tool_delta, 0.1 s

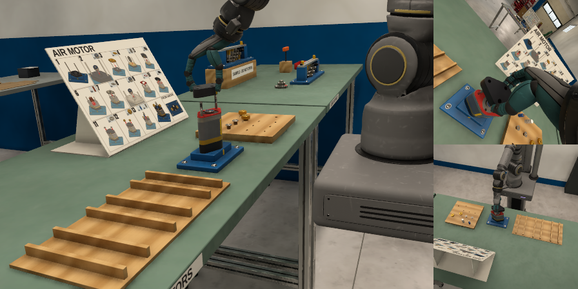R -33 140 899, -1 100 -1, -91 0 41, 46, tips 13 10 105, 18 69 105, 3 68 105. Base. Camera 306, -2 29 96, 100 5 0

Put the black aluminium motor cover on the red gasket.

R492498504500499500485t502521496i499485498m500493499 B500500500
